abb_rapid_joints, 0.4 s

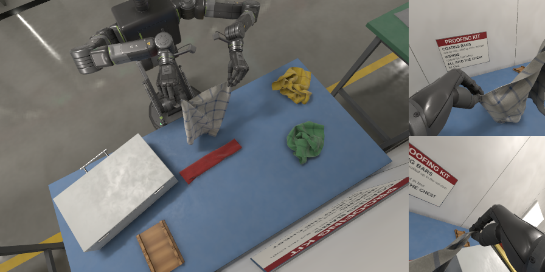R joints 127 19 -99 96 47 -95 93, 581 -79 1264, 59 -22 -78, 72 -30 62, 0, tips 13 37 125, 24 44 123, 6 49 126, -10 43 56, -22 41 51. L joints 77 61 -55 115 61 -53 64, 543 185 1145, 35 -52 -78, -92 -4 -39, 0, tips 14 -41 124, 23 -47 125, 6 -48 125, -10 -43 56, -22 -42 51. Torso joints 288. Base. Camera 1054 -152 2019, -36 12 -92, 46 88 -6
T_ROB_R: MoveAbsJ [127.0,18.6,-99.3,95.6,47.1,-95.1,93.1], vmax, fine, tool0;
T_ROB_R: g_MoveTo 0.0;
T_ROB_R: Set_thumb [12.8,37.3,124.7];
T_ROB_R: Set_index [24.4,43.9,123.4];
T_ROB_R: Set_middle [6.1,49.0,126.0];
T_ROB_R: Set_ring [-9.8,42.8,55.7];
T_ROB_R: Set_little [-21.6,41.4,51.3];
T_ROB_L: MoveAbsJ [77.4,60.9,-55.0,114.9,60.6,-52.7,64.3], vmax, fine, tool0;
T_ROB_L: g_MoveTo 0.0;
T_ROB_L: Set_thumb [13.6,-41.2,124.2];
T_ROB_L: Set_index [23.4,-47.4,124.7];
T_ROB_L: Set_middle [6.3,-48.0,125.5];
T_ROB_L: Set_ring [-10.0,-43.1,55.9];
T_ROB_L: Set_little [-21.8,-41.7,50.6];
Set_torso [287.6];
Set_base [0.0,0.0,0.0];

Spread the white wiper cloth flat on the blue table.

T_ROB_R: MoveAbsJ [125.1,26.7,-96.5,103.0,46.6,-84.7,89.1], vmax, fine, tool0;
T_ROB_R: Set_thumb [18.6,68.3,110.9];
T_ROB_R: Set_index [18.6,34.6,118.2];
T_ROB_R: Set_middle [4.8,34.3,117.0];
T_ROB_R: Set_ring [-9.8,42.2,56.0];
T_ROB_R: Set_little [-21.2,41.4,51.3];
T_ROB_L: MoveAbsJ [83.6,61.5,-54.5,112.5,62.1,-57.2,51.8], vmax, fine, tool0;
T_ROB_L: Set_thumb [18.4,-69.6,110.5];
T_ROB_L: Set_index [18.5,-33.2,118.1];
T_ROB_L: Set_middle [4.4,-34.2,117.2];
T_ROB_L: Set_ring [-10.2,-43.3,55.8];
T_ROB_L: Set_little [-21.4,-41.7,50.5];
Set_base [-0.1,0.0,0.0];
